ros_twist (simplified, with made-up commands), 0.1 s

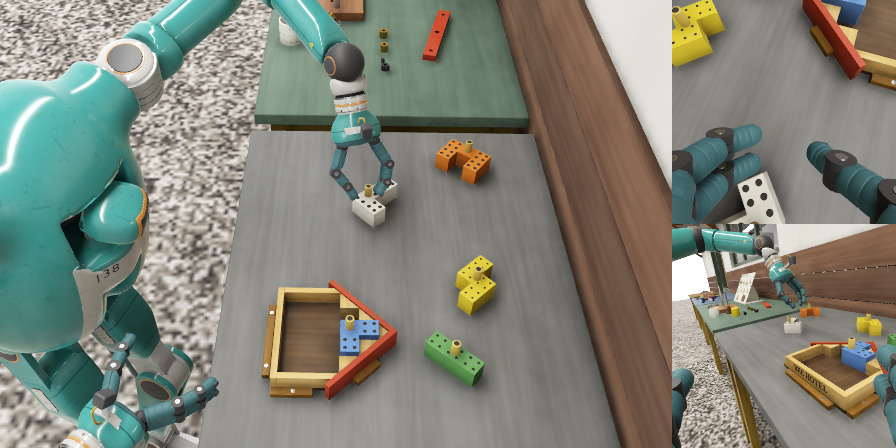R 360 -182 162, 13 99 -7, 99 -13 -6, 126, tips 0 -75 146, 12 74 147, -12 74 147. L 472 314 129, 35 -39 -85, -79 -62 -5, 32, tips 0 25 146, 12 -24 147, -12 -24 147. Base. Camera 810 -618 1033, -28 65 -71, 92 39 0

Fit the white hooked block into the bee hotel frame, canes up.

right_twist: {linear: {x: 0.000, y: 0.000, z: 0.000}, angular: {x: 0.00, y: 0.00, z: 0.00}}
right_gripper: {position: 0.126}
right_thumb: {thumb_x: 0.000, thumb_y: 0.000, thumb_z: 0.000}
right_index: {index_x: 0.000, index_y: 0.000, index_z: 0.000}
right_middle: {middle_x: 0.000, middle_y: 0.000, middle_z: 0.000}
left_twist: {linear: {x: -0.042, y: 0.155, z: -0.022}, angular: {x: -0.03, y: -0.01, z: -0.67}}
left_gripper: {position: 0.033}
left_thumb: {thumb_x: 0.000, thumb_y: 0.000, thumb_z: 0.000}
left_index: {index_x: 0.000, index_y: 0.000, index_z: 0.000}
left_middle: {middle_x: 0.000, middle_y: 0.000, middle_z: 0.000}
cmd_vel: {linear: {x: 0.000, y: 0.000}, angular: {z: 0.00}}
